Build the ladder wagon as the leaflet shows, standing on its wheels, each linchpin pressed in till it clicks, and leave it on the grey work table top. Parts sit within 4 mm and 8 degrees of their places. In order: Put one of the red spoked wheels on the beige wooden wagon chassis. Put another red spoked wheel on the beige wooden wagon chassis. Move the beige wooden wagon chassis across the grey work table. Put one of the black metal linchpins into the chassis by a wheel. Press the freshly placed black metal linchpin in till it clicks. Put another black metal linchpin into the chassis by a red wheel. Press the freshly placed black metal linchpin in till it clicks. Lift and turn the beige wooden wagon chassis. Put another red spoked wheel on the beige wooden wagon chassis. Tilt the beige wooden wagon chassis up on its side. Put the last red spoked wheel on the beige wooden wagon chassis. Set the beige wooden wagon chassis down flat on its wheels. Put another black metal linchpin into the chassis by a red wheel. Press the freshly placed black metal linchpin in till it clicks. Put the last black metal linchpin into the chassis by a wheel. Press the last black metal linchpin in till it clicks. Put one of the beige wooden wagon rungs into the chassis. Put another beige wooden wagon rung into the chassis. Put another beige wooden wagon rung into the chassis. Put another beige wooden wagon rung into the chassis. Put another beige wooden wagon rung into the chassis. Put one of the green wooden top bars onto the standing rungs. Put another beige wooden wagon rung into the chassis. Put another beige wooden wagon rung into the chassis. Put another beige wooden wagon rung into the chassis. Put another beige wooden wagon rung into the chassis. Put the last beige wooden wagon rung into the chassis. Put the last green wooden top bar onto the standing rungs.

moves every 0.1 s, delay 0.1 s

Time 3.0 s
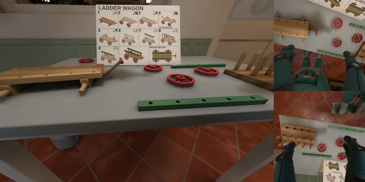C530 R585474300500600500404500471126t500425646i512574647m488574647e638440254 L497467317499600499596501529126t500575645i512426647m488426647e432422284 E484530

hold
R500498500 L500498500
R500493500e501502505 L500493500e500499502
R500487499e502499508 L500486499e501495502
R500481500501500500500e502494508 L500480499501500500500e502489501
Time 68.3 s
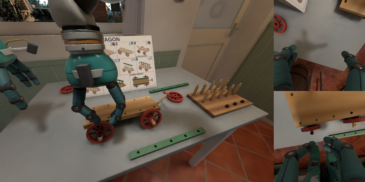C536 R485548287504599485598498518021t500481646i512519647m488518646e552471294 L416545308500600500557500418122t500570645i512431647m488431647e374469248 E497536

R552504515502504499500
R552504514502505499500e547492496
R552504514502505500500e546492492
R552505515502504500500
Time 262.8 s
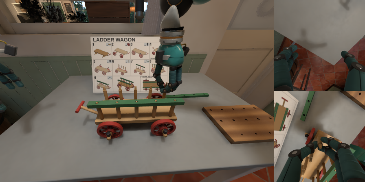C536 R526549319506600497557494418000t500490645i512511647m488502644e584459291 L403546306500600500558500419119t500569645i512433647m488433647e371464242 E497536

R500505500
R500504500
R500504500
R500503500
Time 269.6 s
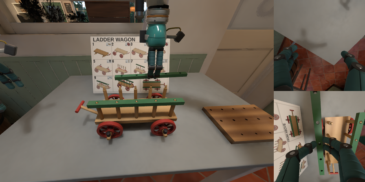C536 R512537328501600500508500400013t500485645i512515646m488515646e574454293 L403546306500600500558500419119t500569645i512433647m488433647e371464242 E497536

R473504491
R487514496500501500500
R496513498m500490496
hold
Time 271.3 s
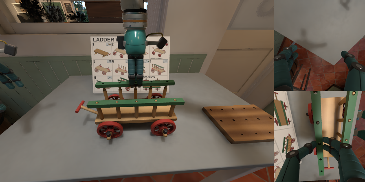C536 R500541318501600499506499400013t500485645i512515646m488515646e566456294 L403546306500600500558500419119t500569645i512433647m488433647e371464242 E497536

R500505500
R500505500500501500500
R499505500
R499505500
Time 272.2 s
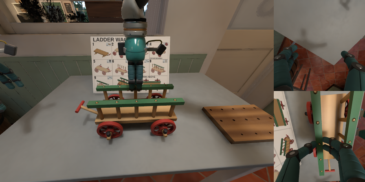C536 R500545318500600499505499400013t500485645i512515646m488515646e565458294 L403546306500600500558500419119t500569645i512433647m488433647e371464242 E497536

Rt500506498i500495499m500495499
R500500500t500501500i500500501m500500501
Rt500498500i500501500m500501500
Rt500497500i500502500m500502500
Rt500496499i500504499m500504499
Rt500494500i500506500m500506500
hold
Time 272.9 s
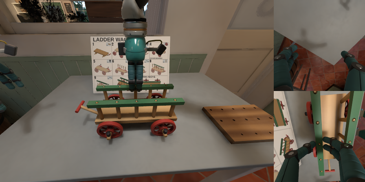C536 R500545318500600499505499400019t500481645i512517647m488518646e565458294 L403546306500600500558500419119t500569645i512433647m488433647e371464242 E497536

Ri500504500
R500498500t500496500i500504500m500504500
R500489500t500488500i500512500m500512500
R503480500500501501500t500485500i500515500m500515500e505485498
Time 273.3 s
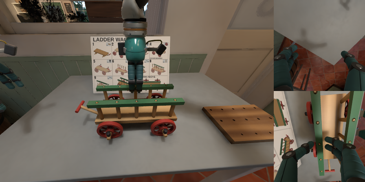C536 R500545318500600499505499400030t500476645i512523647m488523646e565458294 L403546306500600500558500419119t500569645i512433647m488433647e371464242 E497536

R514477498500502501500
R528481495500504500500
R539490493500505500500
R546500492500505500500
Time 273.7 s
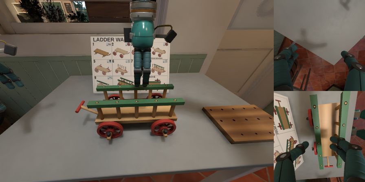C536 R508535317500600499501499400058t500462645i512537647m488537646e577450291 L403546306500600500558500419119t500569645i512433647m488433647e371464242 E497536

R548506491499504500500
R549506491499504499500
R548505491500504499500
R548505491500504500500e538495480
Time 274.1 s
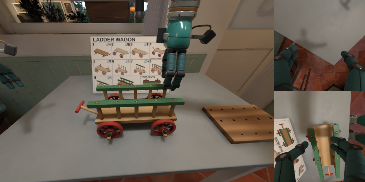C536 R527537314500600499495499400059t500461645i512538647m488537646e591449287 L403546306500600500558500419119t500569645i512433647m488433647e371464242 E497536

R549506491500505500500
R548505492500505500500
R548506492500504499500
R548505491500504499500
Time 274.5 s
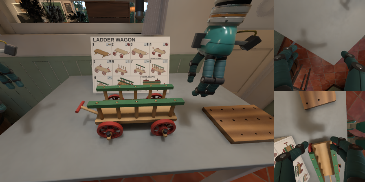C536 R549539310499600500488500401059t500461645i512538647m488537646e608448277 L403546306500600500558500419119t500569645i512433647m488433647e371464242 E497536

R547505491500504500500
R543506493500504500500
R531511495500503500500e514501484
R516514497500502500500
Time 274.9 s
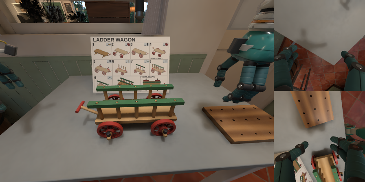C536 R569542307499600500482500402059t500461645i512538647m488537646e622449265 L403546306500600500558500419119t500569645i512433647m488433647e371464242 E497536

R506509499500502499500
hold
hold
hold
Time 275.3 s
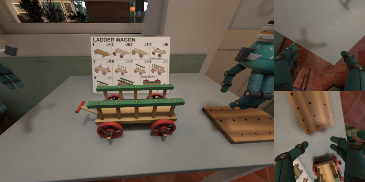C536 R573546306500600500479500402059t500461645i512538647m488537646e623449264 L403546306500600500558500419119t500569645i512433647m488433647e371464242 E497536

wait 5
R500501500
hold
hold
hold
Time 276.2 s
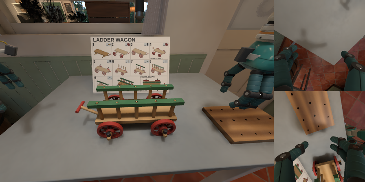C536 R573546306500600500479500402059t500461645i512538647m488537646e623450264 L403546306500600500558500419119t500569645i512433647m488433647e371464242 E497536

hold
hold
hold
hold
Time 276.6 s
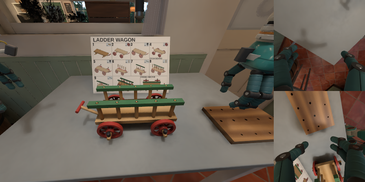C536 R573546306500600500479500402059t500461645i512538647m488537646e623450264 L403546306500600500558500419119t500569645i512433647m488433647e371464242 E497536

done
